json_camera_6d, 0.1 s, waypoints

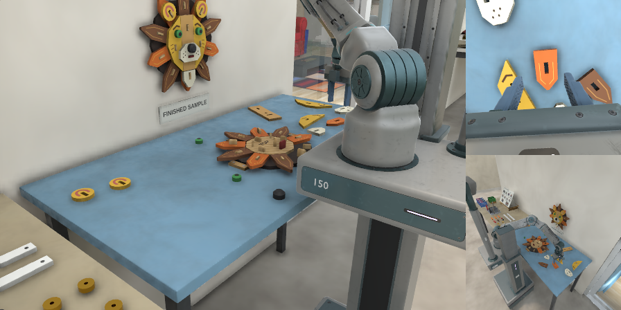R 379 -196 1465, 2 92 40, 59 31 -75, 62. Base. Camera 1302, -1 -92 -39
{"arm": {"position": [0.379, -0.196, 1.465], "rotation": [0.809, -0.247, 0.534, 0.588, 0.312, -0.746], "gripper": 0.062}, "base": [0.000, 0.000, 0.000]}

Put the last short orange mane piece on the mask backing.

{"arm": {"position": [0.379, -0.193, 1.464], "rotation": [0.809, -0.247, 0.534, 0.588, 0.312, -0.746], "gripper": 0.062}, "base": [0.000, 0.000, 0.000]}
